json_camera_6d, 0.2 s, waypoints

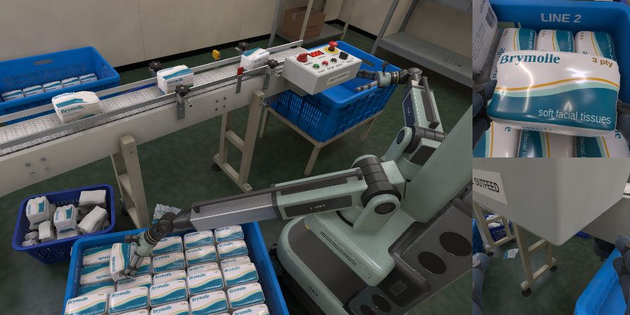R 569 -364 1373, -97 3 22, 14 -69 71, 126, tips 0 -75 146, 12 74 147, -12 74 147. L -414 380 1078, -72 62 30, -27 -66 70, 102, tips 0 62 144, 12 -57 146, -12 -57 146. Camera 1389, 11 -71 -69
{"right": {"position": [0.569, -0.364, 1.373], "rotation": [-0.174, -0.720, -0.671, 0.140, -0.693, 0.707], "gripper": 0.126, "thumb": [0.000, -0.075, 0.146], "index": [0.012, 0.074, 0.147], "middle": [-0.012, 0.074, 0.147]}, "left": {"position": [-0.414, 0.380, 1.078], "rotation": [-0.637, -0.427, -0.642, -0.269, -0.657, 0.704], "gripper": 0.102, "thumb": [0.000, 0.062, 0.144], "index": [0.012, -0.057, 0.146], "middle": [-0.012, -0.057, 0.146]}}

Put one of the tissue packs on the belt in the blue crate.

{"right": {"position": [0.570, -0.364, 1.373], "rotation": [-0.174, -0.720, -0.671, 0.140, -0.693, 0.707], "gripper": 0.126, "thumb": [0.000, -0.075, 0.146], "index": [0.012, 0.074, 0.147], "middle": [-0.012, 0.074, 0.147]}, "left": {"position": [-0.414, 0.384, 1.082], "rotation": [-0.637, -0.427, -0.642, -0.269, -0.657, 0.704], "gripper": 0.086, "thumb": [0.000, 0.057, 0.145], "index": [0.012, -0.053, 0.147], "middle": [-0.012, -0.053, 0.147]}}
